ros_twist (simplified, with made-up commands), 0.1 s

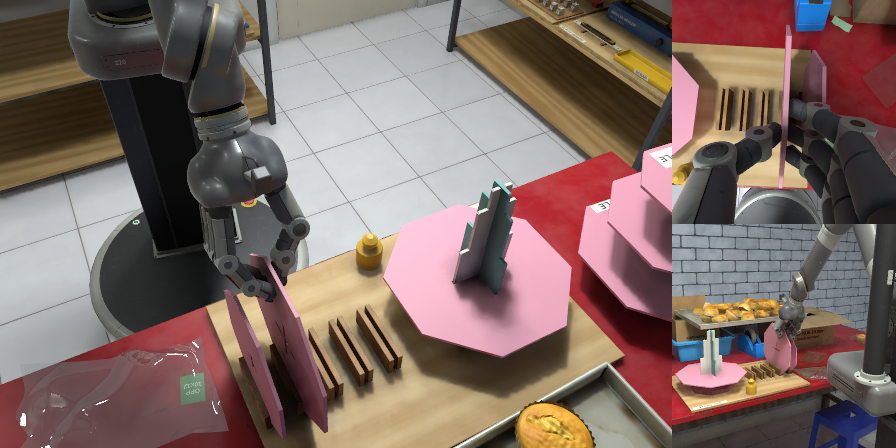R 645 124 211, 48 10 -87, 20 -98 0, 0, tips 0 -12 176, 30 10 178, 0 10 178, -30 10 178. Camera 1103 87 789, -65 18 -74, 26 97 0

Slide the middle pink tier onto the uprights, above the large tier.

twist: {linear: {x: 0.000, y: 0.000, z: 0.040}, angular: {x: 0.00, y: 0.00, z: 0.00}}
gripper: {position: 0.000}
thumb: {thumb_x: 0.000, thumb_y: 0.000, thumb_z: 0.000}
index: {index_x: 0.000, index_y: 0.000, index_z: 0.000}
middle: {middle_x: 0.000, middle_y: 0.000, middle_z: 0.000}
ring: {ring_x: 0.000, ring_y: 0.000, ring_z: 0.000}
